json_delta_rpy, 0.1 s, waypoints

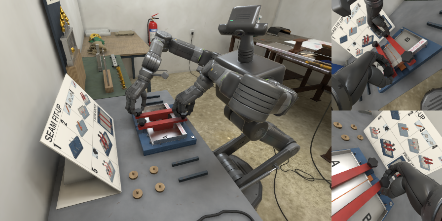R 566 -43 896, 0 0 -100, 88 47 0, 34, tips 15 22 124, 24 71 126, 6 71 125, -10 40 66, -22 39 59. L 377 39 896, 0 0 -100, -99 13 0, 33, tips 15 -23 124, 24 -70 126, 6 -71 125, -10 -41 66, -21 -40 59. Base. Camera 677 658 1353, -28 -79 -55, -95 32 2

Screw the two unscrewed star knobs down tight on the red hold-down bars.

{"right": {"position": {"x": 1.2, "y": -0.6, "z": -0.7}, "rotation": {"roll": 0.3, "pitch": -0.1, "yaw": 6.2}, "grip": 0.19, "thumb": {"thumb_x": 1.6, "thumb_y": 15.6, "thumb_z": -4.0}, "index": {"index_x": -1.0, "index_y": -6.6, "index_z": -2.0}, "middle": {"middle_x": 0.0, "middle_y": -6.3, "middle_z": -2.6}, "ring": {"ring_x": 0.0, "ring_y": 0.0, "ring_z": -2.5}, "little": {"little_x": 1.0, "little_y": 0.0, "little_z": -2.0}}, "left": {"position": {"x": -0.4, "y": 0.4, "z": 0.1}, "rotation": {"roll": 0.3, "pitch": -0.1, "yaw": 5.6}, "grip": 0.18, "thumb": {"thumb_x": 0.8, "thumb_y": -11.7, "thumb_z": -3.0}, "index": {"index_x": -1.5, "index_y": 4.9, "index_z": -2.0}, "middle": {"middle_x": 0.0, "middle_y": 3.9, "middle_z": -2.0}, "ring": {"ring_x": 0.0, "ring_y": 0.0, "ring_z": -1.5}, "little": {"little_x": -0.1, "little_y": -0.1, "little_z": -0.4}}, "base": {"forward": -0.3, "left": 0.6, "turn_left": 0.0}}
